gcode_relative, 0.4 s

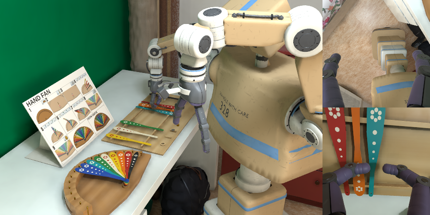R 53 -696 772, 0 0 -100, 74 67 0, 19, tips 0 -18 130, 0 18 131. L 373 167 1168, 0 0 -100, 0 -100 0, 126, tips 0 75 146, 0 -74 147. Base. Camera 815 900 1678, -39 -80 -46, -90 44 0

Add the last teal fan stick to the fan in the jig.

T1 G91 G1 X-2.8 Y-2.6 Z-0.2 A0.0 B0.1 C-1.6 S19.9
